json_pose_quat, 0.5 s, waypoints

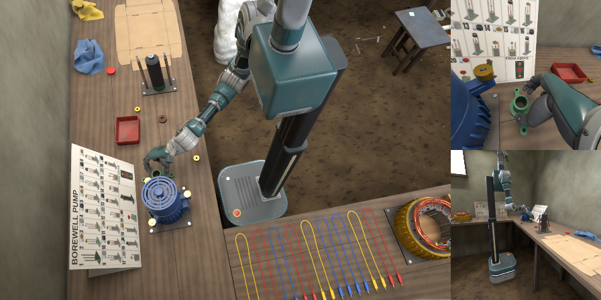R 475 10 866, 23 37 -90, 84 -55 -1, 54, tips 15 12 124, 24 81 125, 7 82 126, -10 40 66, -21 39 60. Base. Camera 344 518 2036, -13 -41 -90, -97 23 3
{"arm": {"position": [0.475, 0.010, 0.866], "rotation": [0.111, -0.858, -0.461, -0.196], "gripper": 0.054, "thumb": [0.015, 0.012, 0.124], "index": [0.024, 0.081, 0.125], "middle": [0.007, 0.082, 0.126], "ring": [-0.010, 0.040, 0.066], "little": [-0.021, 0.039, 0.060]}, "base": [0.000, 0.000, 0.000]}

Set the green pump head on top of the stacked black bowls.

{"arm": {"position": [0.479, 0.014, 0.836], "rotation": [0.112, -0.858, -0.462, -0.196], "index": [0.023, 0.082, 0.126], "middle": [0.006, 0.082, 0.126], "little": [-0.021, 0.039, 0.059]}}
